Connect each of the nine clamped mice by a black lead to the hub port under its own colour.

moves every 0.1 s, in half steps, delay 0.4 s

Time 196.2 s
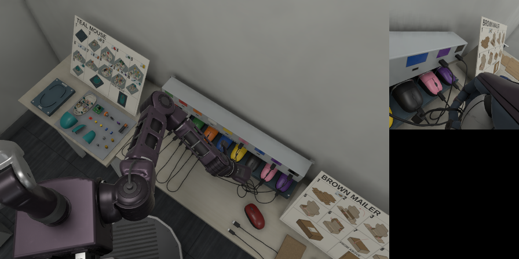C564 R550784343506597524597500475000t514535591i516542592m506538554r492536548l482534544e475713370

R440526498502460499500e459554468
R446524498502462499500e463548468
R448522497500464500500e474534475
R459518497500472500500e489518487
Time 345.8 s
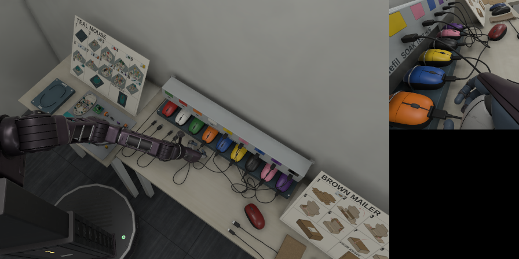C564 R513810379535565568575524439015t514519591i514559591m505536562r492534555l482533549e416758374

R469506513442468497500
R473510514442470493500
R475516513446470491500
R479522514459476493500
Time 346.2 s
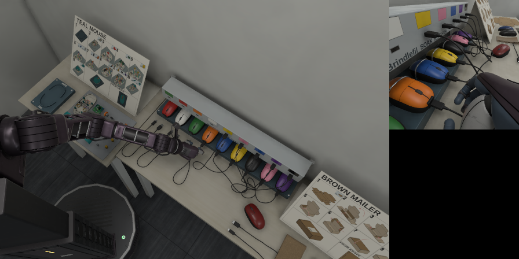C564 R507808379524583551584508447014t514520591i514558591m505536562r492534556l482533550e412757378

R485530512473484497500
R493532511
R500532511496498499500
R500522506
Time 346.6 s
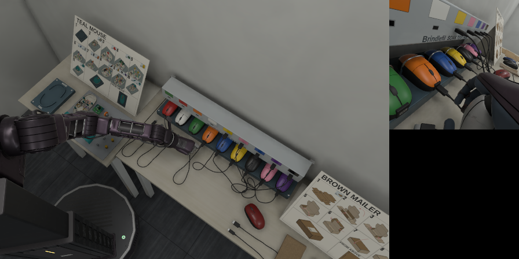C564 R503811381521595522593488466014t514520591i514558591m505536562r492534556l482533550e406757379

hold
hold
R497498499
hold
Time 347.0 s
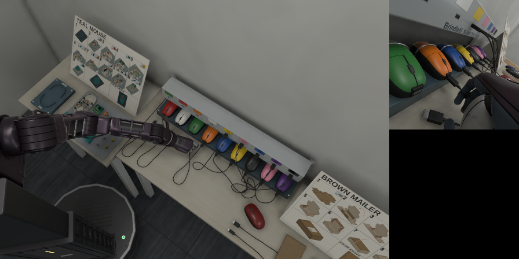C564 R502817383521597515594484471014t514520591i514558591m505536562r492534556l482533550e406757379

R499504503
R501512508500496500500
R500518513500494500500
R500522513502492499500
R500522511
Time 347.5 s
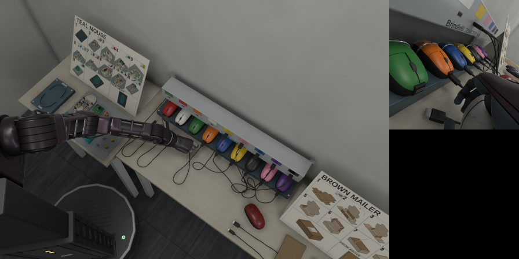C564 R502817383521597515594484471014t514520591i514558591m505536562r492534556l482533550e407757379

R499520504
R498514501
R497508499
hold
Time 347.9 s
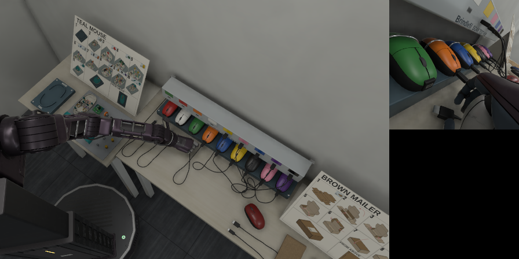C564 R502821385520597516595484475014t514520591i514558591m505536562r492534556l482533550e408757378

hold
Rt500503500i500495500
hold
hold
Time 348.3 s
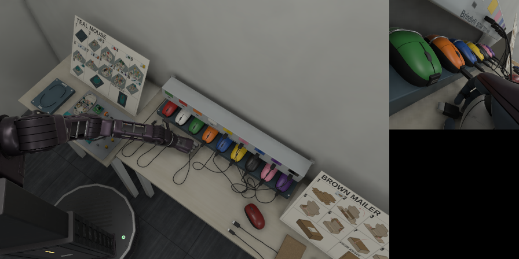C564 R502823386520596517596484475014t514521590i514558591m505536562r492534556l482533550e409758377

Rt500503501i501495500
Ri501495500
hold
Rt500502499i500496498
Rt501512494i502488492m500500498r500500498l501500499
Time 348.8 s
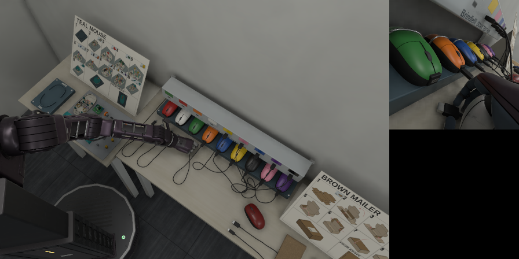C564 R502823386520596517596484475009t515523590i515554591m505536562r492534556l482533550e409758377

Rt502521488i504480486m500500497l501500498
Rt503524486i505479484r500500497
Rt503524485i506478483m500500497l500500498
R498502501t503525484i505477483m500500497r500500498l500500498
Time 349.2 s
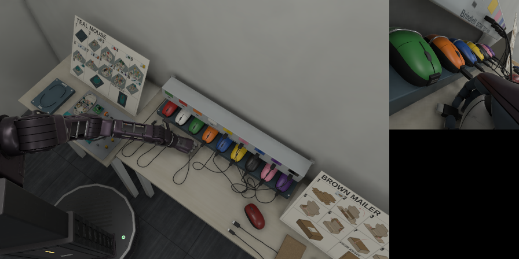C564 R502823386520596517596484475007t515524590i515551592m505536562r492534556l482533550e409758377

Rr500500498
Rm500500497r500500498l500500498
hold
Rm500500497r500500498l500501498
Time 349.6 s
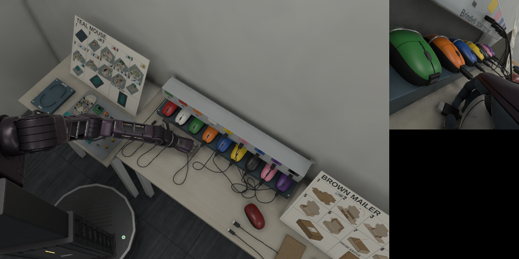C564 R502823386520596517596484475005t515526590i515550591m505536559r492534553l482533548e409758377

Rl502497503
Rm500500499
hold
Rl502499502
hold
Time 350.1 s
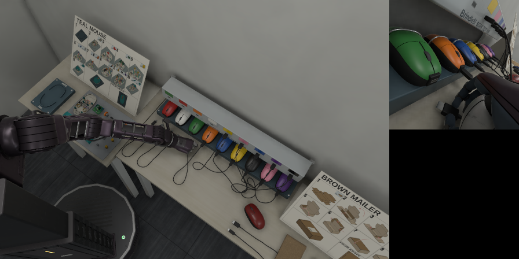C564 R502823386520596517596484475005t516526591i515550592m505537555r492534550l482534545e410758377

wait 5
R494492502
R489478504
R484452508501506504500
R484430514502514506500
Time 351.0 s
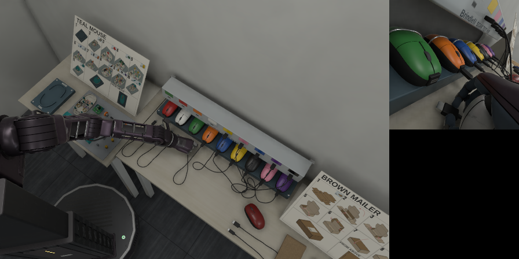C564 R502823386520596517596484475005t516526591i515550592m505537554r492534550l485530549e410758377

R491406522503526509500
R503390527507534513500
R510382528507538514500
R512388528506536517500
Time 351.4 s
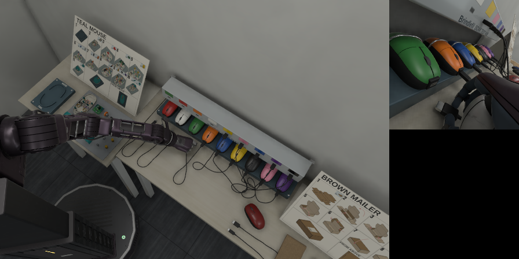C564 R501820386520597517595485474005t516526591i515550592m505537554r492534550l485530549e407757379

R514412527505530513500
R516440528503522509500
R517476530501512504500
R518496528
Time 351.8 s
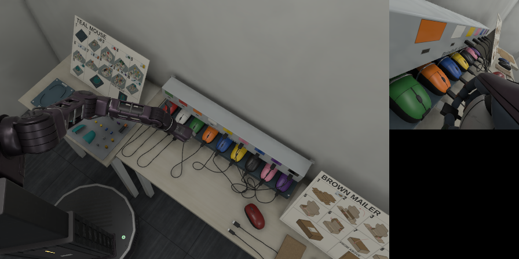C564 R500801391516597517590493456005t516526591i515550592m505537554r492534550l485530549e407744395

R513504519
hold
hold
hold
